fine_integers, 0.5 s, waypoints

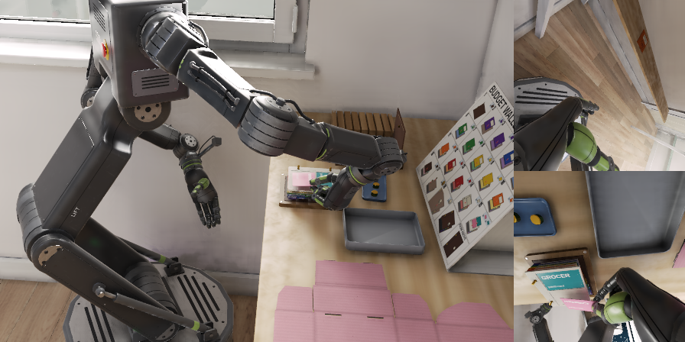R 316 -369 852, -34 92 -22, -13 -28 -95, 0, tips 15 41 124, 17 52 125, 6 46 63, -10 43 56, -22 42 51. L 175 -23 607, -40 -91 -8, -52 16 84, 96, tips 15 12 123, 21 -106 124, 4 -106 125, -13 -107 122, -28 -104 102. Base. Camera -338 -1427 1616, 37 78 -51, 91 -41 3
31624,-36919,85193,-18083,-1220,4060,0,1519,4108,12390,1703,5238,12502,638,4561,6279,-1003,4297,5559,-2187,4172,5082,17509,-2340,60724,14558,-7772,1225,9600,1502,1197,12309,2111,-10565,12424,399,-10619,12530,-1255,-10691,12154,-2815,-10436,10223,0,0,0

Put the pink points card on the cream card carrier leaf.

31853,-36130,84700,-18602,-1276,3611,18,1614,4821,12158,1800,4557,12264,638,4519,6307,-1036,4242,5569,-2144,4161,5119,17512,-2348,60724,14555,-7767,1223,9600,1502,1196,12309,2111,-10564,12424,399,-10617,12530,-1256,-10692,12153,-2816,-10435,10223,14,13,0
